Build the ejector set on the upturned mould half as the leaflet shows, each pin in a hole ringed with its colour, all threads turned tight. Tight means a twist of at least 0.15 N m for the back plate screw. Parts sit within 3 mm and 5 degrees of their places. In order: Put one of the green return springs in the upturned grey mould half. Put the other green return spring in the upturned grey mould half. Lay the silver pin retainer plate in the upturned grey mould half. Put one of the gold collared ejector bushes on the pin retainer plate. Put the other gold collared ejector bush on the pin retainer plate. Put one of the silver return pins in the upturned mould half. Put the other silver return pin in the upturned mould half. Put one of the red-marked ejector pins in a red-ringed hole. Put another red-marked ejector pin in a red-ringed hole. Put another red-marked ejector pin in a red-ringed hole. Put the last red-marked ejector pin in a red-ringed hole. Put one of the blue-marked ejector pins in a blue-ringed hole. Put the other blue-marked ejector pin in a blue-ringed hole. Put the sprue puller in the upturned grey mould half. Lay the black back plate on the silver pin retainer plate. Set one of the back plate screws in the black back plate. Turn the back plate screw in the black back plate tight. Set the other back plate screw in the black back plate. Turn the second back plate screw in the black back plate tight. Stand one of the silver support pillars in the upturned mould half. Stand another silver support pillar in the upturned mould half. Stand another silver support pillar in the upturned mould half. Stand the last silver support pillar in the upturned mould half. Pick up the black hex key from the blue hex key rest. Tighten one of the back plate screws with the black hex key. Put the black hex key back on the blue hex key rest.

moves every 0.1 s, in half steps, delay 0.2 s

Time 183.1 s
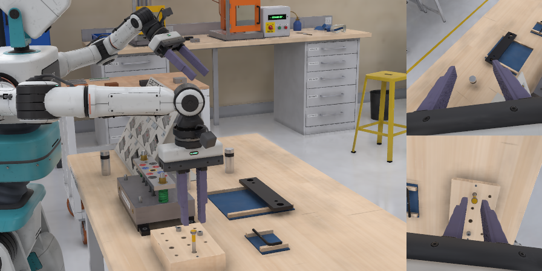C515 R491631553501600500405501468027e416561549 L496579719568564464453500412072e408568796

R500516500
hold
hold
R500498500500500500474
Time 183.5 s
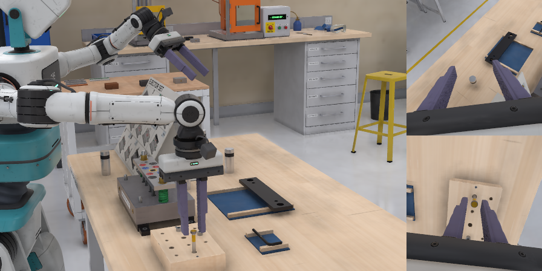C515 R491636553501600500405500468027e416563548 L496579719568564464453500412072e408568796

hold
hold
hold
hold
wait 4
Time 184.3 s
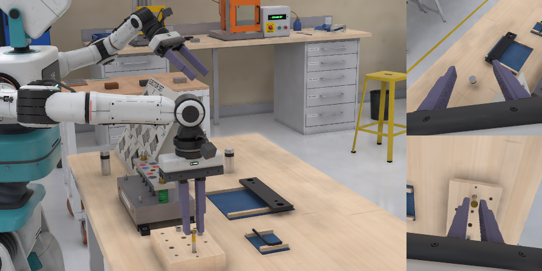C515 R491636553500600500405500468013e416563549 L496579719568564464453500412072e408568796

hold
R500496500
R500478500
R500456500
R498440500
R498432504
